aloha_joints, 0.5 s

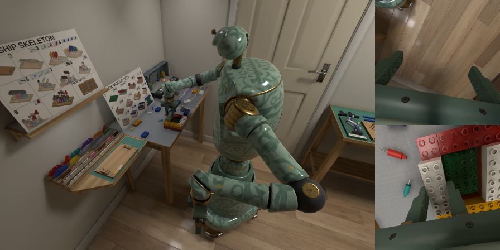R joints 54 44 -56 110 103 -124 22, 451 -222 62, 0 0 -100, -97 25 0, 31. L joints -62 54 56 135 101 -102 45, 216 470 84, 0 0 -100, 0 100 0, 110. Torso joints 279. Base. Camera 227 824 792, 8 -79 -61, -100 -10 0
[-1.080, 0.943, 0.977, 2.352, 1.759, -1.775, 0.777, 1.00, 0.946, 0.763, -0.971, 1.928, 1.802, -2.162, 0.377, 0.28, 0.279, 0.000, 0.000, 0.000]

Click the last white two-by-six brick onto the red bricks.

[-1.080, 0.946, 0.975, 2.351, 1.759, -1.774, 0.779, 1.00, 0.909, 0.746, -0.967, 1.901, 1.737, -2.124, 0.335, 0.00, 0.279, 0.000, 0.000, 0.000]
